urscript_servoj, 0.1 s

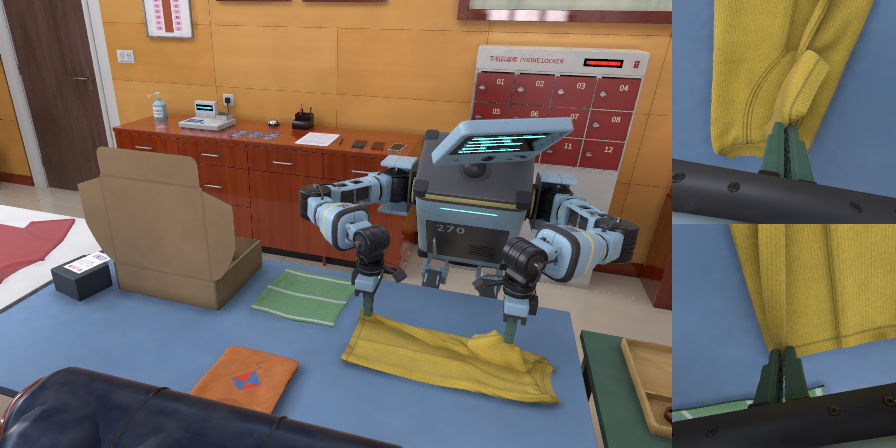R joints 130 39 -91 92 93 -91 -37, 574 -212 809, 0 0 -100, 100 -1 0, 5. L joints 133 22 -91 72 95 -94 -41, 627 137 850, 1 0 -100, -100 1 -1, 3. Torso joints 257. Base. Camera 1609 32 1536, -87 -28 -41, -31 95 1
servoj([2.2604, 0.6830, -1.5838, 1.6074, 1.6207, -1.5967, -0.6388]) # right
rq_move(244) # right
servoj([2.3280, 0.3925, -1.5800, 1.2582, 1.6658, -1.6415, -0.7078]) # left
rq_move(248) # left
set_torso([0.257])
set_base([0.000, 0.000, 0.0000])

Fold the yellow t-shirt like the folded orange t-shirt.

servoj([2.2446, 0.6693, -1.5878, 1.5755, 1.6085, -1.5850, -0.6575]) # right
rq_move(240) # right
servoj([2.2867, 0.3638, -1.5881, 1.1873, 1.6341, -1.6084, -0.7526]) # left
rq_move(254) # left
